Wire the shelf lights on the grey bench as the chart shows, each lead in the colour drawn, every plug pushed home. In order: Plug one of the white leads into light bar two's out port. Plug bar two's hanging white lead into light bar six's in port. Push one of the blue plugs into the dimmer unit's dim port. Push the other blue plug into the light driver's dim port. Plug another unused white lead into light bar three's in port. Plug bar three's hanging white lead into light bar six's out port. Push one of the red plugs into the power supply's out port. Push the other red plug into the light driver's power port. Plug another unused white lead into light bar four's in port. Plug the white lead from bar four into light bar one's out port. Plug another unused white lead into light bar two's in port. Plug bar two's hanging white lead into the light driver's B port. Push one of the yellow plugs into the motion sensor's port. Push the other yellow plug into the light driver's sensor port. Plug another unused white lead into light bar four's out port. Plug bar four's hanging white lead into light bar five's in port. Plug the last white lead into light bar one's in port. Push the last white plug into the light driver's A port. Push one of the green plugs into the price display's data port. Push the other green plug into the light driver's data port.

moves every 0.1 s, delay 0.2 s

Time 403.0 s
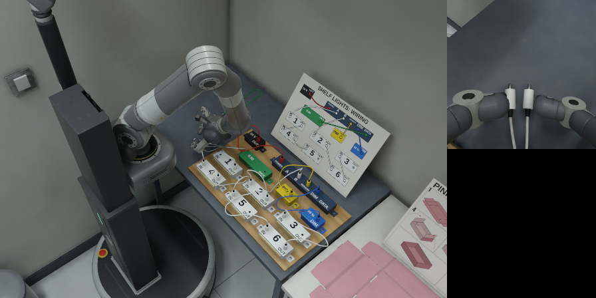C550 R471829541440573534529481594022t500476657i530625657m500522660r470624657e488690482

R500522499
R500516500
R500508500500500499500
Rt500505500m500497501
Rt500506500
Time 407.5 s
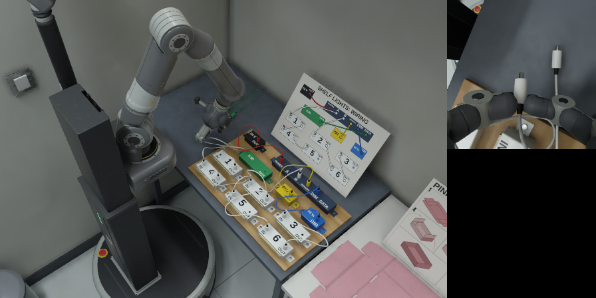C550 R479818534464593495551524583006t500484659i530594676m500513661r470594677e460672503

R507491495486507490500
R506491495486508490500
R507491495487508489500
R507491495487508489500
R507492495487508489500
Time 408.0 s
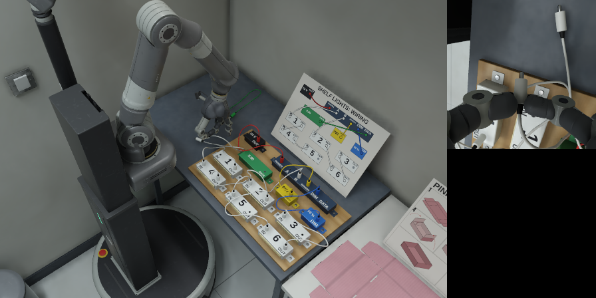C550 R484813530480595474568532566005t500484659i530594676m500513661r470594677e452670507

R507492495488507488500
R507491495488507488500
R507491495488508487500
R507492495489507487500
R507493495489507487500
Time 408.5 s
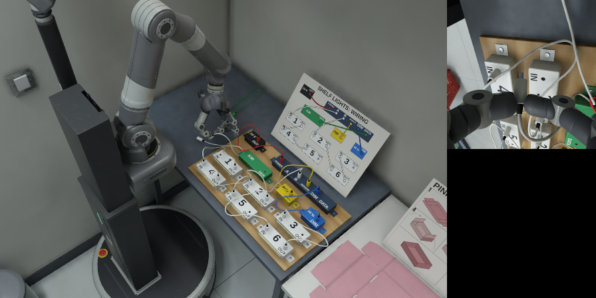C550 R488808527495589455584528546005t500484659i530594676m500513661r470594677e450669511

R507493494489507486500
R507492494489506486500
R507492495490506486500
R507495495490506485500
R506502494490505486500
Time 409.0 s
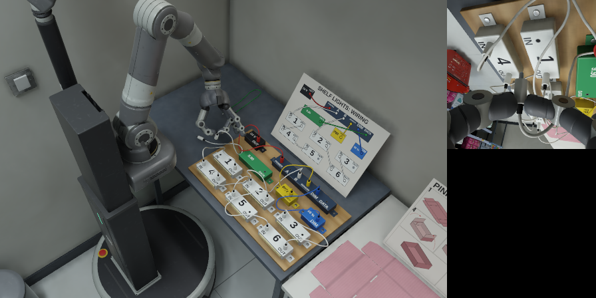C550 R493803523510578438595511530005t500484659i530594676m500513661r470594677e451671517

R504520496493503490500
R503536498496502494500
R502536499
R500526500
R498513500e510507504
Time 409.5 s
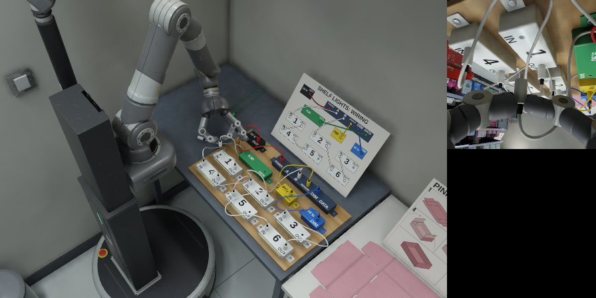C550 R495815521518567428597498523005t500484659i530594676m500513661r470594677e462680531

hold
Rt500516489m500476484
Rt500513492i500498501m500481489r500497501
R500500500t500509494i500496501m500487492r500496501
R501504500500498502500i500498501m500487493r500498500
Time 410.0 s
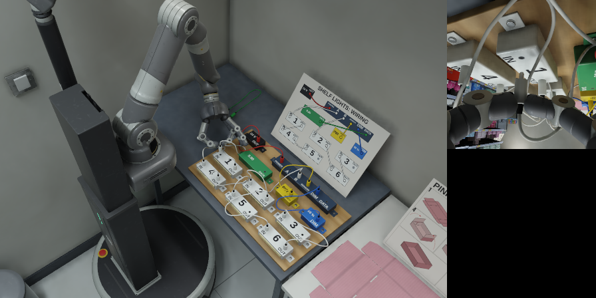C550 R495818521518568429597498523005t500484659i530594677m500513661r470594677e464682532

R501507500499497503500i500501500r500501500
R500508501499498502500r500503499
R500507501
R500506500
R500505499
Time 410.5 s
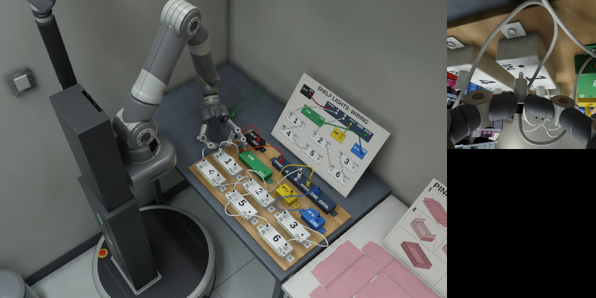C550 R495821522518568429597502526006t500484659i530594677m500513661r470593677e466684534

R500504499
R499503500
R500502500
Rt500511494i500501499m500484490r500501500
Rt500512493m500481489
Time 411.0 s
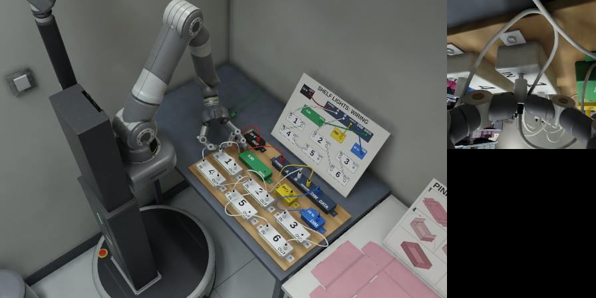C550 R495823521518568429597501526006t500484659i530594677m500513661r470594677e468685535

Rt500514492m500479487
R500501500t500515491m500477485
Rt500517490m500475483
Rt500517489m500474482
R500502500
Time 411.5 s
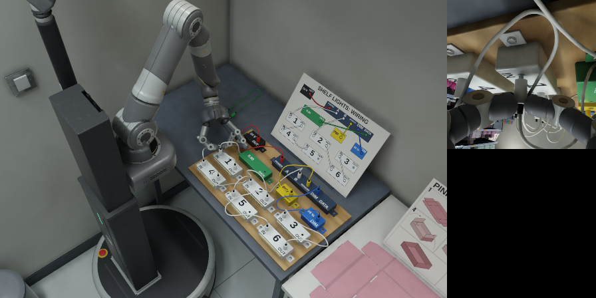C550 R495823521518568429597502526005t500484659i530595676m500513661r470595677e468685535

R501503499
R501504499
R501505499
R501505500
R501506500
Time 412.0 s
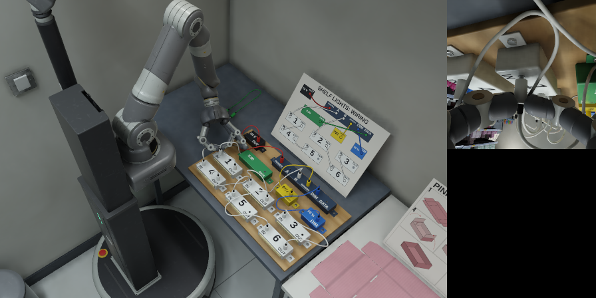C550 R495824521518568429597501526005t500484659i530595676m500513661r470595677e468686536

R500507499
R501507499
R501506499
R501506499
R501506499
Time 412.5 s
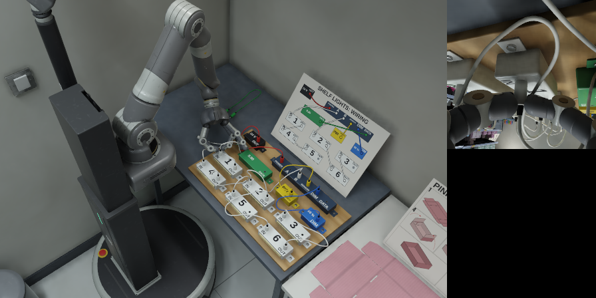C550 R495825521518568428597501526006t500484659i530595676m500513661r470595677e469687537

hold
hold
hold
hold
hold
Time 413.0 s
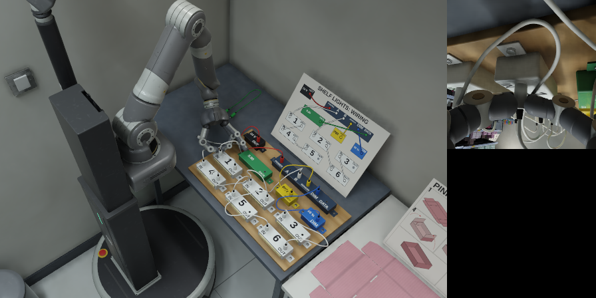C550 R495826521518568429597501526005t500484659i530595676m500513661r470595677e469687537

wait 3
R501501499
hold
Rt500512492i500507497m500481488r500508496
Rt500502497i500517491m500495495r500520488
Rt500495499i500522487m500506499r500521487
Rt500494499m500508499r500516489
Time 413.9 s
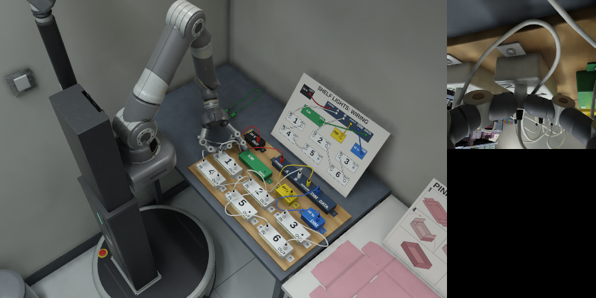C550 R495826521518568429597501526006t500484659i530602673m500512661r470603673e469687537

R500500500t500494500i500515489m500509501r500513490
Rm500504501r500509492
Rt500499500
Rr500503498
Rm500499500r500501500
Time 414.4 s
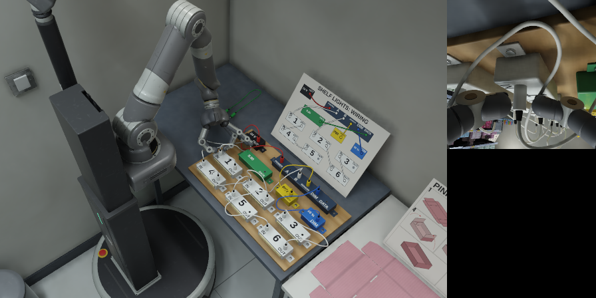C550 R495827521518568429597502526019t500478658i530624658m500520660r470623658e470688537

hold
Rr500499501
hold
R500498500t500498500m500502500
R499491503
R498484506t500496500m500504500
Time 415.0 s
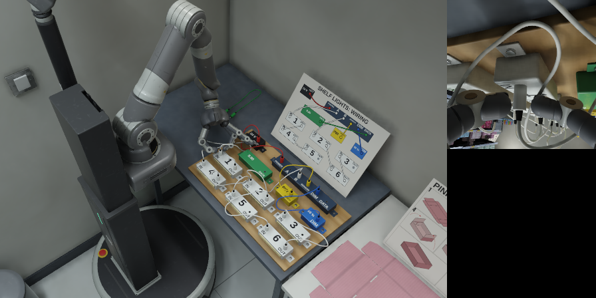C550 R495826521518568429597502526019t500478658i530624657m500520660r470625657e469687537

R496483507t500488501m500512500
R494486508t500485505m500519509
R493488508t500481514m500520516
R493489509t500480517m500514514
R492489508m500511509
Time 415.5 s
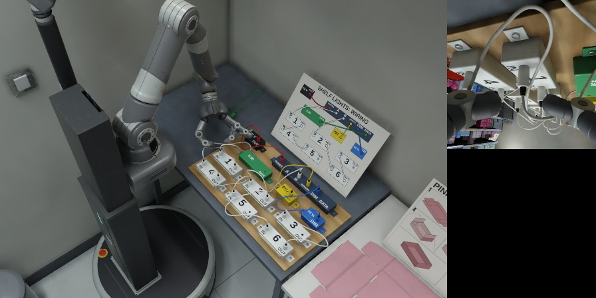C550 R493818525518568429596501526053t500463664i530624657m500539669r470625657e463682534

R492490508t500492506
R491490508
R488490509
R484490510
R481490511t500501499
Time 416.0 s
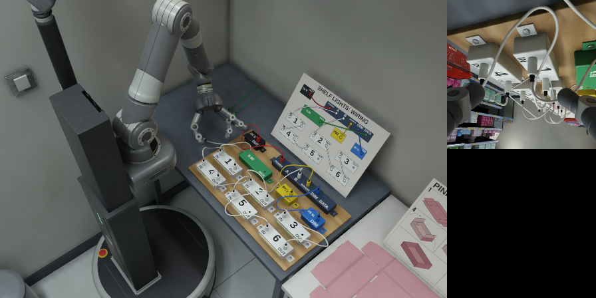C550 R487812530518568429597501526079t500447677i530624657m500550678r470625657e459680533

R478490512
R477490512
R477491511
R477491510
R477491511
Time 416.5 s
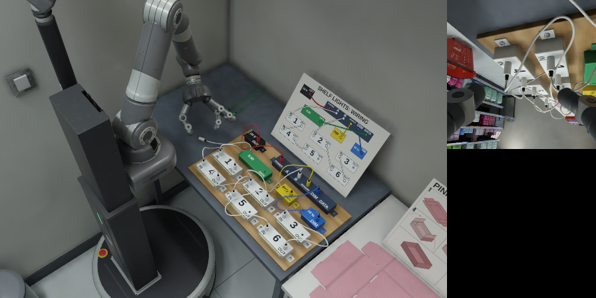C550 R475807537519568429596501526078t500448676i530624657m500550678r470625657e452677533

R478491511t500504498m500496499
R479492509t500510490m500488487
R483493508t500512485m500488486
R490496505t500512484m500488485
Rt500510489m500490492
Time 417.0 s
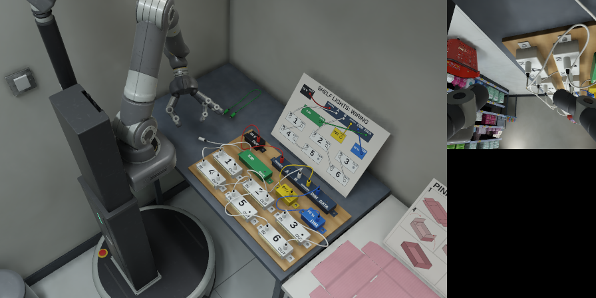C550 R463802542519568429596501526058t500457668i530624657m500538668r470625657e447676533

Rm500489496
Rm500491499
Rt500502500
Rt500503502m500495500
Rt500505502
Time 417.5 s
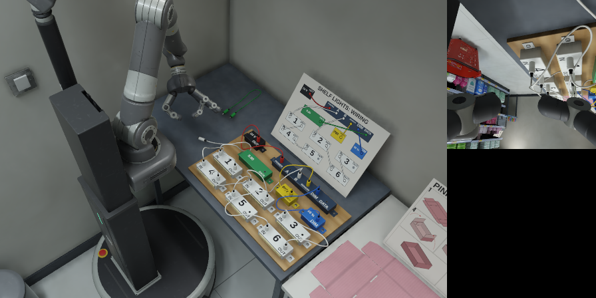C550 R463802543518568429597501526033t500468656i530624657m500525660r470625657e447676533

R500499500t500503501m500498499
R500495500t500507498i500496503m500492496r500498502e503495499
R500489500t500504500i500501500m500499500r500500499e504489499
R500483499t500503499i500499501m500495499r500499501e501483500
R500478500t500500501i500503498m500504502r500501499e499479498
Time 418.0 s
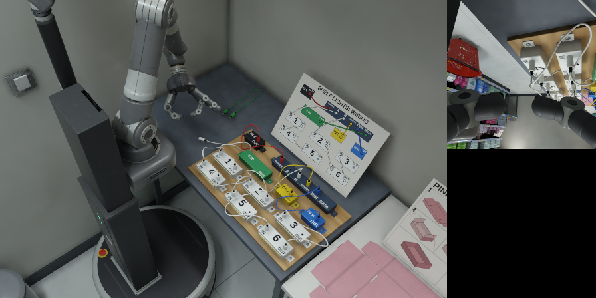C550 R463799543518568429597501526020t500475657i530622659m500518658r470624658e448673533

R500475500t500501500m500503501r500504496e498478497
R500476500r500503497e498478497
R500479500t500501500r500503497e499480499
R500482500e501482501
R500482500e501481501
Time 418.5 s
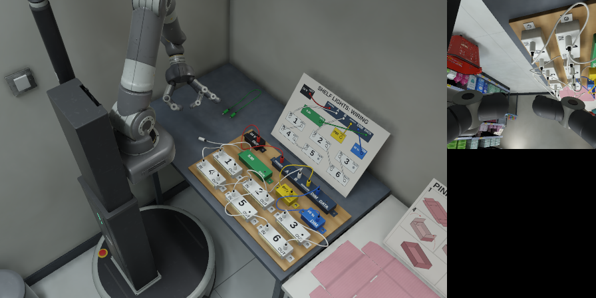C550 R463786543518568429597501526022t500476657i530625657m500521660r470622659e447661531

R500481500e500480501
R500480500e500480500
R500481500e500481500
R500481500e500481500
R500481500e500481500
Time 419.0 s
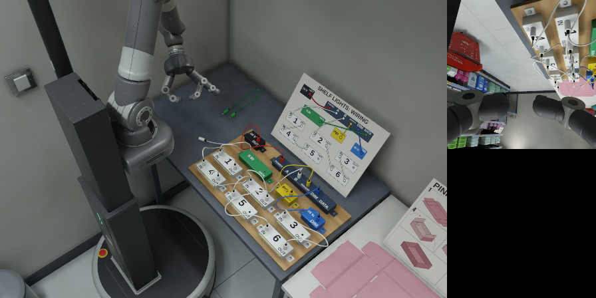C550 R463775543518568429597501526022t500476658i530625657m500521660r470622659e447651531

R500481500e500481500
R500482499e501481501
R500483499e502481502
R500486500e503483505
R500491500e502489504
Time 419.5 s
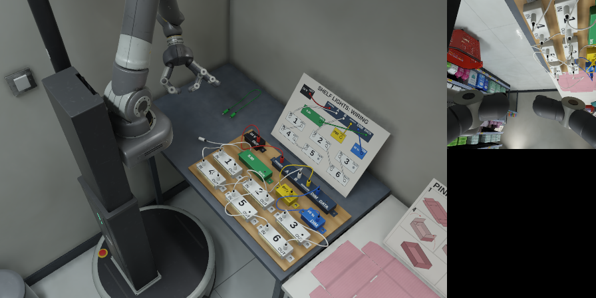C550 R463765543518568429597501526022t500476658i530625657m500521660r470622659e447640532

R500497500
hold
hold
hold
hold
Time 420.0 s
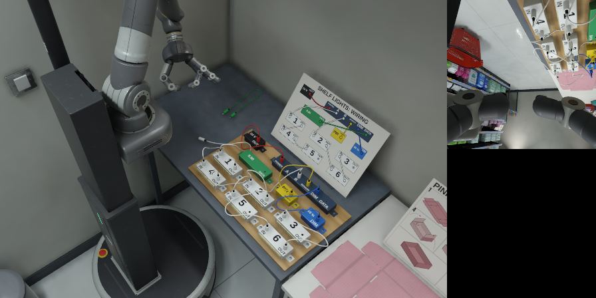C550 R463763543518568429597501526022t500476658i530625657m500521660r470622659e448637533

R507502506503498499500
R515506513506496498500
R522509520509493497500
R528512525512491496500
R531513528514490495500
R533514529514489494500
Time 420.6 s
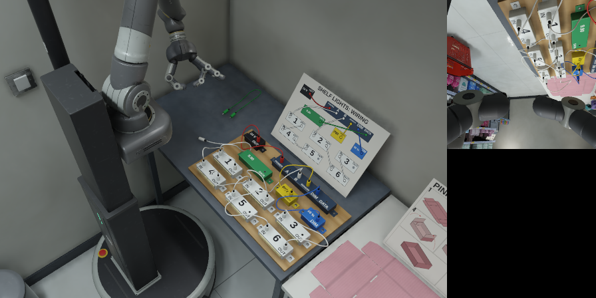C550 R471766550526574438594495533022t500476658i530625657m500521660r470622659e448637532

R534514530514489493500
R533515530515489493500
R532516530515488494500
R530517530514487495500
R526519531514487497500
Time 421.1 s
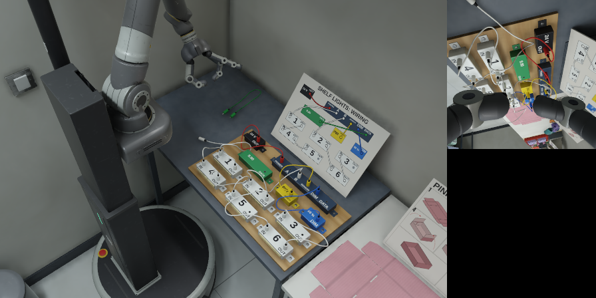C550 R489775567545582465584474547022t500476658i530625657m500521660r470622659e451638534

R522520531514486499500e513506502
R516521529513486502500e516505500
R511522526512486505500e514506501
R506521523512485507500e514505499
R501521520511485509500
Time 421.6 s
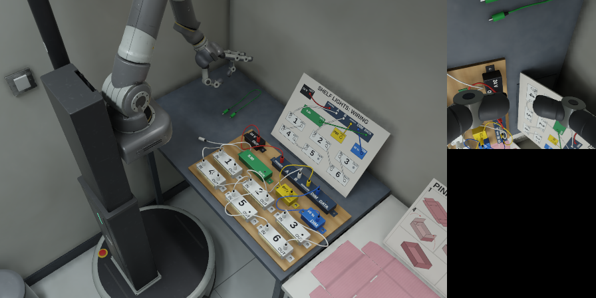C550 R502786584550587497571461558022t500476658i530625657m500521660r470622659e458642536

R499521514509486510500
R497522508507487511500
R493520501506487513500
R490517494504488514500
R490512489502491512500e507502496
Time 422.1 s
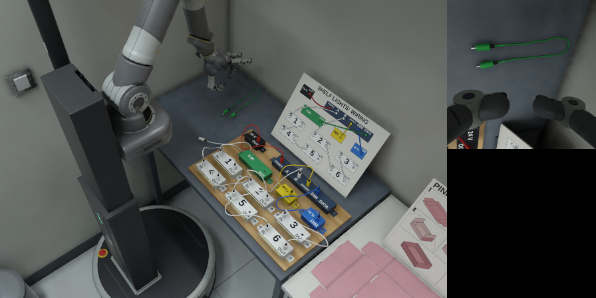C550 R501799593531593521561463570022t500476658i530625657m500521660r470622659e469647535

R492508490502493509500e492499508
R493505491502494507500e482498516
R492505489500495508500e487500513
R490504481500493511500e497501504
R487504471500491514500e506502498
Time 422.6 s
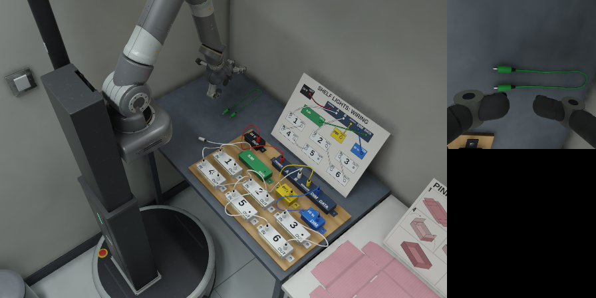C550 R496804588510595529556471578022t500476658i530625657m500521660r470622659e466647538

R485504466501491516500e514503492
R484505463501491516500e520506489
R484508460502492516500
R484512458504493517500
R483517457506493517500
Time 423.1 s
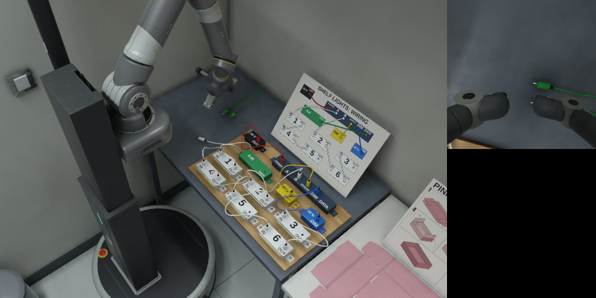C550 R487807571480594529548484586022t500476658i530625657m500521660r470622659e474650534

R484522457507494516500
R487530465506496513500
R492536477505498508500
R496533489502499504500
R498525497
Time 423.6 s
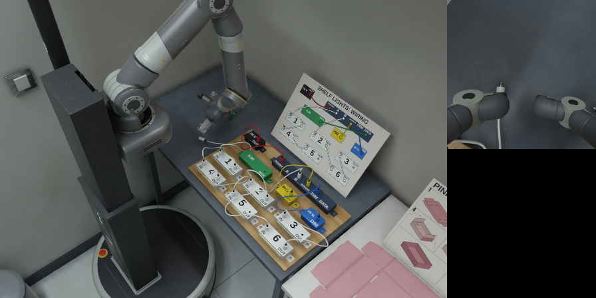C550 R478819550452581535543486589022t500476658i530625657m500521660r470622659e497668526

R499513500
R500504500
hold
R500500500500500500500
hold
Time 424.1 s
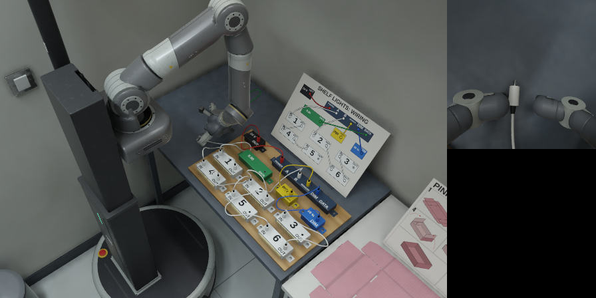C550 R477828548450579536543486589022t500476658i530625657m500521660r470622659e502675526

hold
R500505500500501500500
R500512500e509511495
R500518500500501500500e511517495
R501520500e510519499
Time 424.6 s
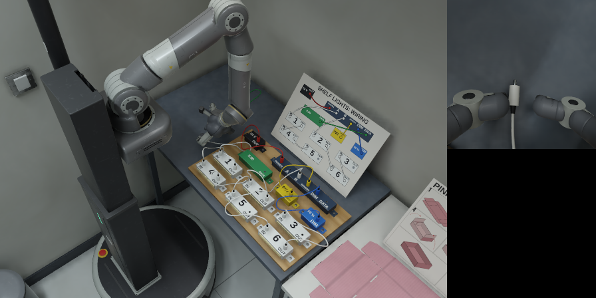C550 R477830548450579536543486589022t500476658i530625657m500521660r470622659e504678526

R500518500
R499514500
R500508500
hold
Rt500503501m500497500r500503498
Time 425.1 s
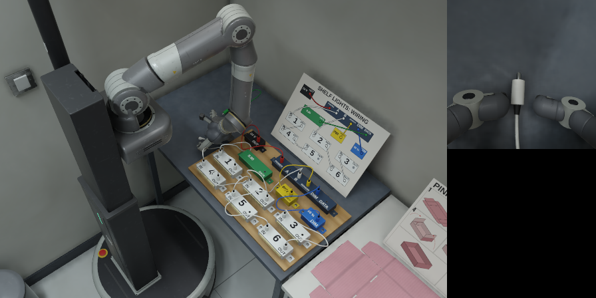C550 R477839548450579536544487589022t500476657i530625657m500521660r470622659e508686526

Rt500504501m500495500
Rt500504501
Rt500504500m500495500
R500501500m500495500
Rt500503500m500495500
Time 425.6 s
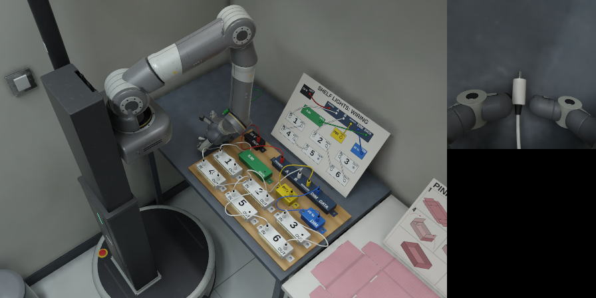C550 R477839548451579536544487589014t500480657i530625657m500517660r470624657e508686526

Rt500503501m500495500
Rt500499501m500499500
Rt500502499i500498501m500495497r500498502
Ri500497503m500494497r500495504
Rt500503499i500496504r500494505
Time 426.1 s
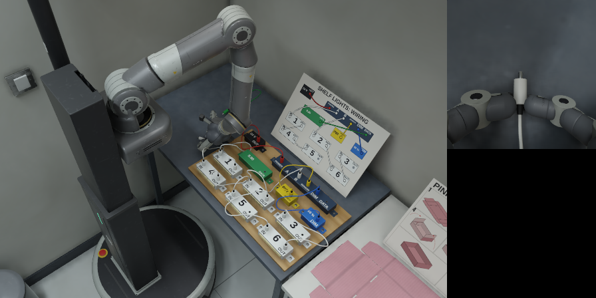C550 R477839548451579536544486589007t500482658i530625657m500513661r470625657e508686526

Ri500494505m500494497r500495504
Ri500497502m500493497r500496504
Rt500504498i500498502m500492496r500496503
Rt500505498i500496503r500495503
R500500500i500495504m500491495r500498501
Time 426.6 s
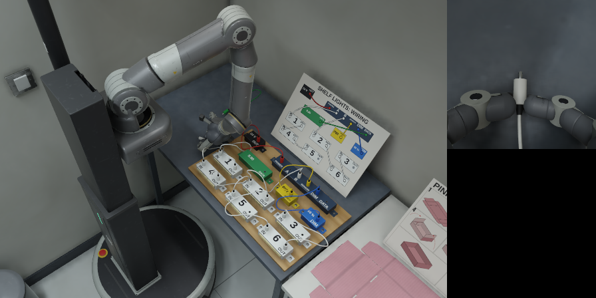C550 R477839548451579536544486589007t500482657i530618662m500512660r470618663e508686526

R500497500t500506497i500497502m500490495r500496503
R500492500i500497502m500489494r500496503
R500485500t500507497i500497502m500488494r500495504
R500480500t500507496i500495504r500494504
R500479500i500492505m500488493r500492505
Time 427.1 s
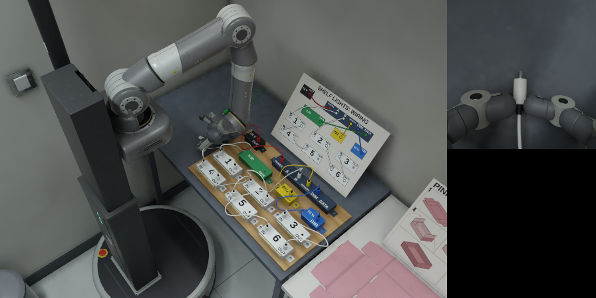C550 R477837548451579536544486589006t500482658i530614666m500512660r470613666e506682525

R499482500i500492505r500492505
R500490500r500492505
R500497500i500494503r500493504
Ri500494503
R500500500i500494503r500497501
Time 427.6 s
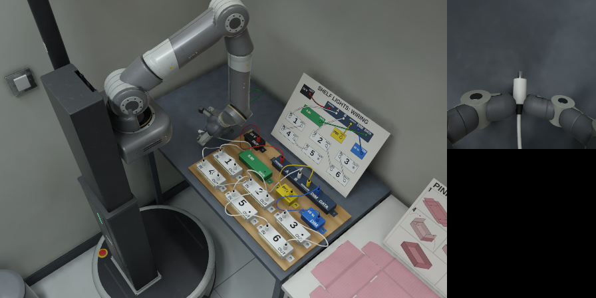C550 R477828548451579536544486589006t500482658i530605672m500512660r470602673e502675525

R500498500i500494503r500497501
R500490500502498498500
R501481500504495496500i500496501r500497501
R502473498506493494500
R503470495508490492500t500508495i500499500m500486492
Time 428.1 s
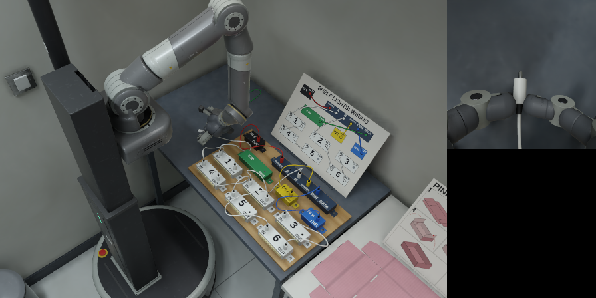C550 R478825548452579537541484590006t500482658i530596676m500512660r470597675e500670524

R506474490509488491500t500510495m500484491
R507481486509487492500t500511494m500482489
R508486484509487492500t500513493m500480487
R508487483509487492500t500514492m500477485
R507487482509486492500t500515491m500477484e496490479
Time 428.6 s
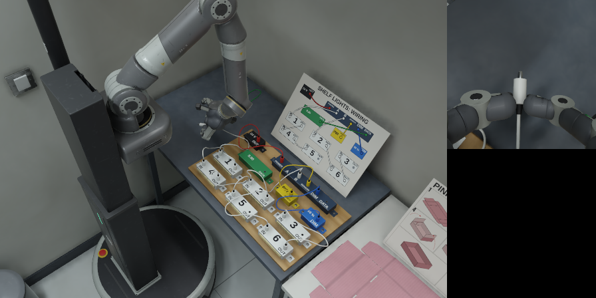C550 R480812543456581540518464592006t500483658i530595676m500512661r470595676e492658516

R508488482509486491500t500516490i500501500m500475483r500501500e496490479
R509488482509487491500
R509487483509487491500m500474482
R508488483508487491500
R508488482508487491500
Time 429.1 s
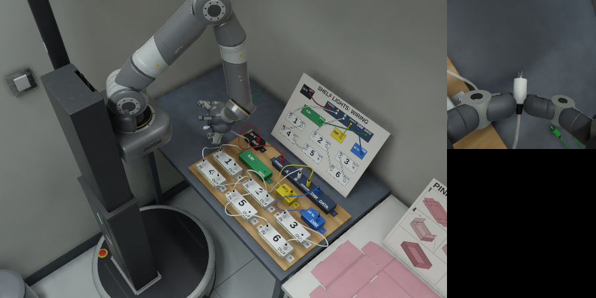C550 R485804533460581543486448584006t500483658i530596676m500512661r470596676e489652505

R507487483508487491500
R508487483508487491500
R509489483508487491500
R512490483508487490500t500517490i500499500r500499500
R516491484509487490500
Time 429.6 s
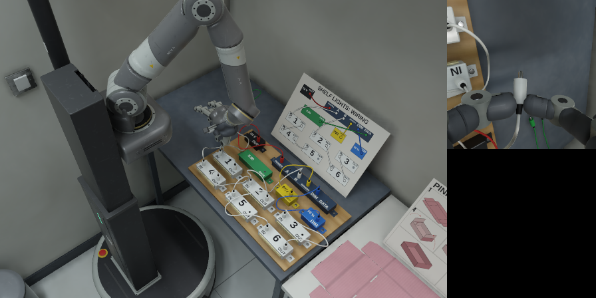C550 R490797524463581546456441568006t500483658i530596676m500512661r470596676e485647497

R520493485509487491500
R524497486509487491500
R529499487510488490500
R534501488510488490500
R538503488510489490500
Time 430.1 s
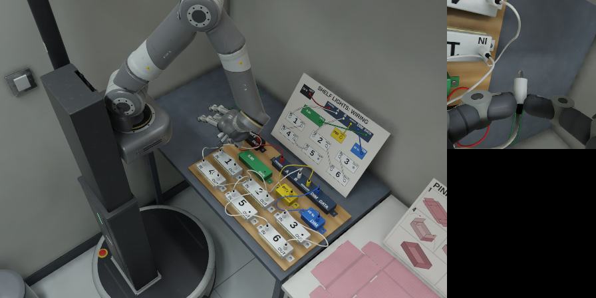C550 R501794515466579551430442542006t500483659i530595676m500512661r470595676e487649489

R540505489511489491500e519521479
R542506490511489490500e519524477
R544507490511490489500
R544507490511490489500
R543507490511490489500
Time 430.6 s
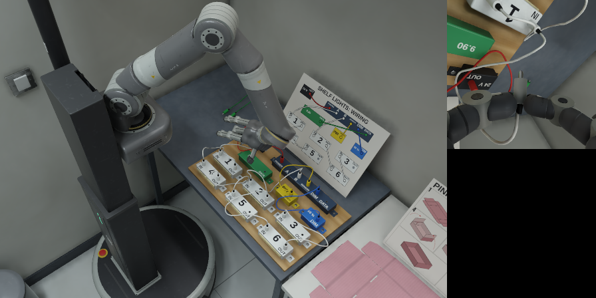C550 R523796509468574560413452513006t500483659i530595676m500512661r470595676e497661478

R543506490511491488500
R543506490510491488500
R543507490510491488500
R542510491511491488500
R539514492510492488500
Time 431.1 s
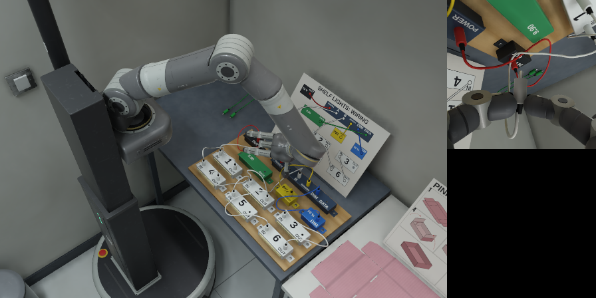C550 R547799503470567568405472487006t500483659i530595676m500512661r470595676e506679468

R527525495508493488500e511540485
R514536499507493490500e509541488
R505536501505495493500
R502527502502497495500
R500514502500499497500
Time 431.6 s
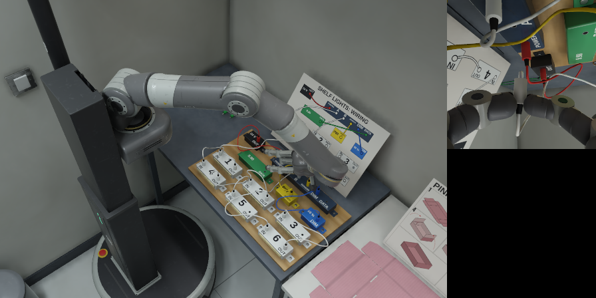C550 R562813500471561574405494468006t500483659i530595676m500512661r470595676e513703462

R499504501
Rt500515490i500499501m500475483r500499500
Rt500512492i500497501m500480487r500497501
Rt500509495i500496502m500486492r500496502
R501502499500500499500t500508495i500498501r500498501
